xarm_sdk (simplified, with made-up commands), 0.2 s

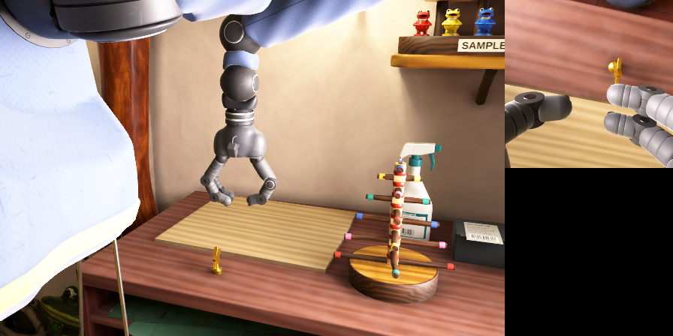R 527 -147 179, 4 3 -100, -21 98 2, 31, tips 0 -28 159, 15 26 160, -15 26 161. Base. Camera -331 -591 524, 87 42 -27, 43 -90 0
arm.set_servo_cartesian([526.6, -147.0, 179.0, 178.7, 2.4, -168.0])
arm.set_gripper_position(173)
arm.move_thumb(0.0, -27.5, 158.5)
arm.move_index(15.2, 25.9, 160.3)
arm.move_middle(-15.2, 26.2, 160.7)
base.move(0.0, 0.0, 0.0)

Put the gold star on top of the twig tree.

arm.set_servo_cartesian([522.6, -112.3, 142.2, 178.1, 0.9, -167.5])
arm.set_gripper_position(175)
arm.move_thumb(0.0, -27.7, 158.6)
arm.move_index(15.2, 25.8, 160.2)
arm.move_middle(-15.2, 26.3, 160.6)
